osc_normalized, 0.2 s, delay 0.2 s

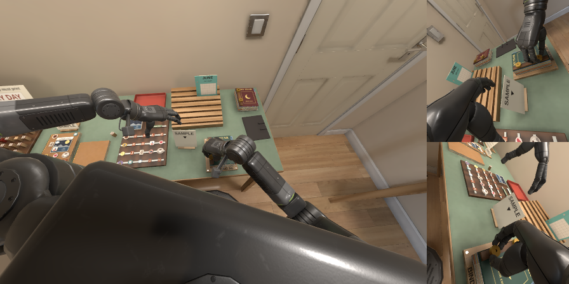R 280 96 77, 0 0 -100, 38 92 0, 17, tips 16 33 123, 23 65 125, 6 64 125, -10 40 62, -21 39 56. L 307 315 163, 0 0 -100, -73 68 0, 96, tips 15 23 117, 21 -117 118, 4 -118 119, -13 -118 115, -28 -115 94. Base. Head 17 62. Camera 51 22 669, 45 14 -88, 29 -96 0

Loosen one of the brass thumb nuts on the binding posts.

[0.000, 0.000, 0.000, -0.002, -0.001, 0.201, 0.96, 0.000, 0.000, 0.000, 0.000, 0.000, 0.000, 0.000, 0.000, 0.000, 0.000, 0.000, 0.000, -0.002, -0.001, -0.008, 0.000, 0.000, 0.000, 0.000, 0.000, 0.000, -1.00, 0.000, 0.000, 0.000, 0.000, 0.000, 0.000, 0.000, 0.000, 0.000, 0.000, 0.000, 0.000, 0.000, 0.000, 0.000, 0.000, 0.000, 0.000, 0.000, 0.000]
